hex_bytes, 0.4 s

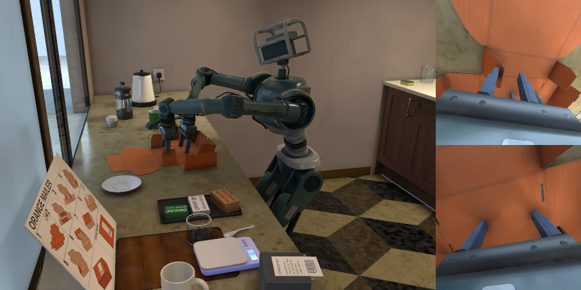R -164 676 1811, -18 98 -7, -37 0 93, 90. L -230 621 1669, -10 96 25, -36 -27 89, 40. Base. Camera 692, 0 34 94, 100 0 0

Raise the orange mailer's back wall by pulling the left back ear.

8008008008008008002F28425E5826AC980E803DFD800800800
